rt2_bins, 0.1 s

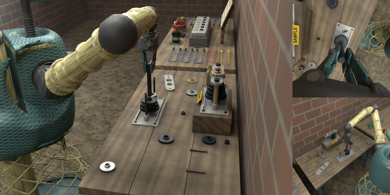R 483 -288 249, -1 0 -100, -73 69 1, 18. Base. Camera -232 -1479 784, 45 77 -44, 86 -51 -3

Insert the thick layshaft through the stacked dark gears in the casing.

0 128 128 127 128 127 127 254 128 128 128
